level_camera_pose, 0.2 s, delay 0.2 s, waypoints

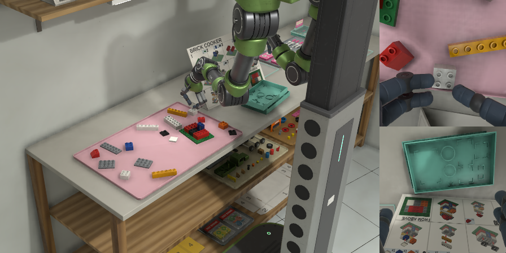R 352 1037 2297, 0 100 0, -61 0 -79, 126, tips 0 -75 146, 12 74 147, -12 74 147. L 30 1209 2114, -1 100 1, -77 -1 64, 20, tips 0 19 130, 12 -18 130, -12 -18 130. Base. Camera 2034, 1 53 85, 100 -1 0
R588759824500600500439500421126t500500500i500500500m500500500 L508802779499600501423499564020t500500500i500500500m500500500 B500500500

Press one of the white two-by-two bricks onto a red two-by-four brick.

L507805779499600501423499564021i500501500m500499500
